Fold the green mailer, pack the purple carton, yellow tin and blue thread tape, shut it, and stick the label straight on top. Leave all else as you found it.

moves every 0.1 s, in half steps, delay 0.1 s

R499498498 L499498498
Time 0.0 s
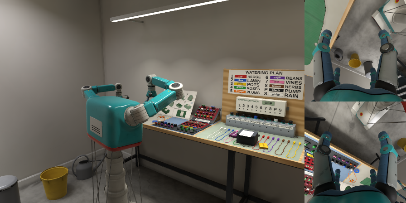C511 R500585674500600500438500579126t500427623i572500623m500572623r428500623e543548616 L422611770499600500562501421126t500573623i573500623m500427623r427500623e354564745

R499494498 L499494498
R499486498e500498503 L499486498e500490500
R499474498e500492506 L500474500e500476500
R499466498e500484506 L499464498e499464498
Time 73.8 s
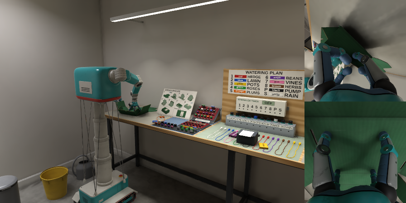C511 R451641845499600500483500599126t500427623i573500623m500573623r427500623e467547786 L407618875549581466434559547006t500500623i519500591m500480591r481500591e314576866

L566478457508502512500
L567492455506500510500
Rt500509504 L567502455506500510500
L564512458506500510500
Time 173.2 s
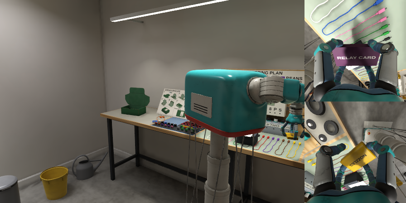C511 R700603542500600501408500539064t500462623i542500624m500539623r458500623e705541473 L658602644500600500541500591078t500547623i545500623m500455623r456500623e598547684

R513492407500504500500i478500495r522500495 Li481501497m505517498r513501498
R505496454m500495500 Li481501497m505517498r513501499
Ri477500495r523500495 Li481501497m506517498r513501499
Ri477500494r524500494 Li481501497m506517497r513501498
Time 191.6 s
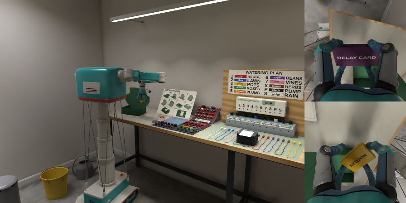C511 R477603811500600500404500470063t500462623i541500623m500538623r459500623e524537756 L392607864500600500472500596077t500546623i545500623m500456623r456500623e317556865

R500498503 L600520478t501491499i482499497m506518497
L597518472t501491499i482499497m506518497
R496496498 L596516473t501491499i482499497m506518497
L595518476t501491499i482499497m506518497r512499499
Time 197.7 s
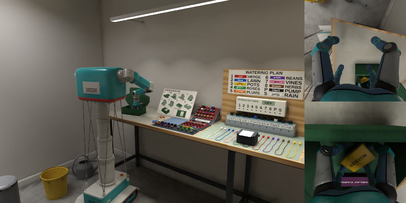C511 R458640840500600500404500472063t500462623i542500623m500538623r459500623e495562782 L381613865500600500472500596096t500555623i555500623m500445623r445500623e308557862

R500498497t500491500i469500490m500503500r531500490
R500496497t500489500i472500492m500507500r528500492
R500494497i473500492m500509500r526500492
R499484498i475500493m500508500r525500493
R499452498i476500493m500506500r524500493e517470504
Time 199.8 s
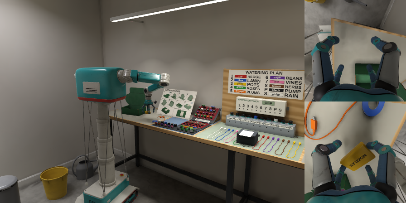C511 R494624779499600500401499487085t500450623i543500623m500549623r457500623e529539726 L381613865500600500472500596096t500555623i555500623m500445623r445500623e308557862

R552520407500506500500i499500500r502500500
R546520418500506500500i501500500r501500500
R535514436499506498500i501500500r499500500
R520506465i502500500r498500500
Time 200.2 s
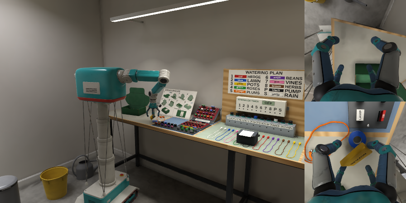C511 R505629760499600500400499492085t500450623i544500623m500549623r456500623e528531708 L381613865500600500472500596096t500555623i555500623m500445623r445500623e308557862

Ri503500500r497500500
Ri504500500r496500500
R500498500i504500500r496500500
hold
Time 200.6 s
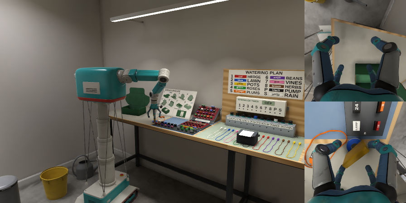C511 R506630757500600500400500492085t500450623i547500623m500549623r453500623e527529705 L381613865500600500472500596096t500555623i555500623m500445623r445500623e308557862

R499498498r498500500
hold
hold
hold
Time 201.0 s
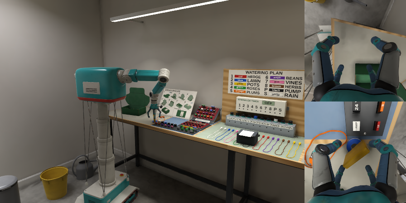C511 R506630757500600500400500492086t500450623i549500623m500549623r451500623e527529705 L381613865500600500472500596096t500555623i555500623m500445623r445500623e308557862

hold
hold
R500506500t500505500i495500500m500495500r505500500
R499514498
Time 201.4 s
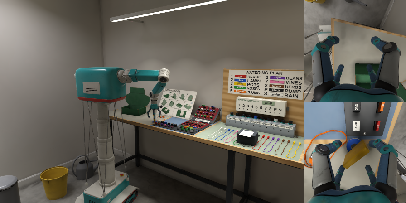C511 R506630757500600500400500492085t500451623i549500623m500549623r451500623e527529705 L381613865500600500472500596096t500555623i555500623m500445623r445500623e308557862

R499512498i495500500m500495500r505500500
Rt500504500i495500500m500495500r505500500
Rt500505500i495500500m500495500r505500500
Ri499500500m500496500r501500500
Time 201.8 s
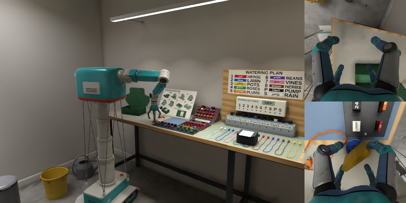C511 R506632757500600500400500492073t500457623i544500623m500543623r456500623e527531706 L381613865500600500472500596096t500555623i555500623m500445623r445500623e308557862

Ri495500500m500496500r505500500
R499496498t500505499i489500499m500491499r511500499
R499490498
R500482500r511500498
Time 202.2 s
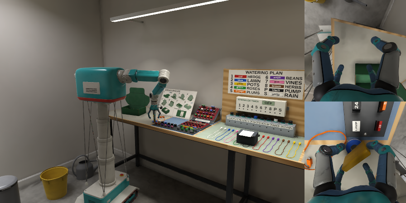C511 R506632757500600500400500492061t500462623i543500623m500536623r457500623e527531706 L381613865500600500472500596096t500555623i555500623m500445623r445500623e308557862

R500468500t500497501i497500500m500505501r503500500
R494456505t500497501i496500500r504500500
R473458533502496499500i495500500e504494520
R451466566502494499500r506500499e514518554
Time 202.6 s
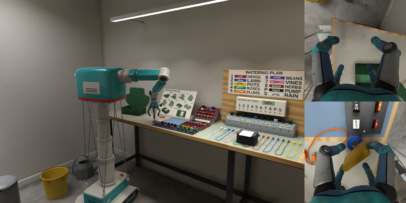C511 R505625759500600500400500492064t500461623i543500623m500538623r457500624e527527705 L381613865500600500472500596096t500555623i555500623m500445623r445500623e308557862

R441472582500492500500i494500499e514538572
R441474585500492500500i493500499r507500499
R441476585500494500500i492500499r507500499
R443478584500494500500i492500499r508500499
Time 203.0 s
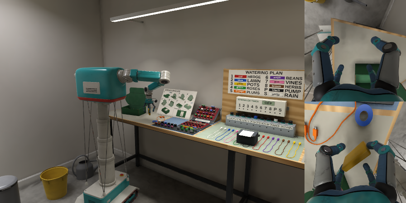C511 R492619777500600501401501487065t500461624i543500623m500539623r457500623e529533719 L381613865500600500472500596096t500555623i555500623m500445623r445500623e308557862

R442480586500494500500i491500499
R442482586500494500500r509500499
R442484586502494499500i490500499r510500499
R442486589502494499500
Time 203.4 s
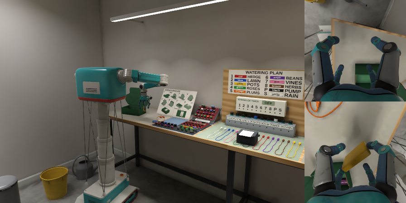C511 R479615796500600500402500482065t500461624i543500623m500539623r457500623e527542740 L381613865500600500472500596096t500555623i555500623m500445623r445500623e308557862

R444488588500494500500i489500499r511500499
R444488588500494500500
R444490588500494500500i488500498r512500498
R444492588501494502500
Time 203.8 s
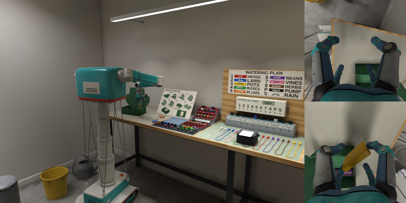C511 R467613816501600500402501478065t500461624i543500624m500539623r457500623e519547762 L381613865500600500472500596096t500555623i555500623m500445623r445500623e308557862

R445494590503494500500i487500498r513500498
R447496588502494499500e433496579
R453498577500496500500i486500498
R463498561r514500498
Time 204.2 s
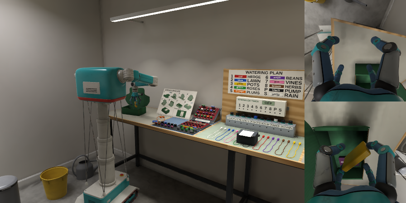C511 R455613835500600499404500473065t500461624i542500623m500539623r458500623e505547780 L381613865500600500472500596096t500555623i555500623m500445623r445500623e308557862

R479496531i485500497r514500497
R494496508503498500500r515500497
hold
Ri484500497r516500497
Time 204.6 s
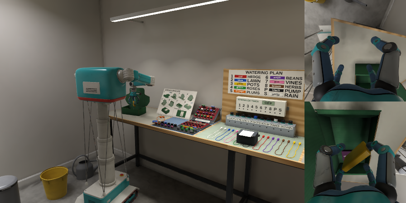C511 R451613842500600500404500472065t500461624i542500623m500539623r458500623e498547787 L381613865500600500472500596096t500555623i555500623m500445623r445500623e308557862

hold
Ri483500497r517500497
hold
R500496497
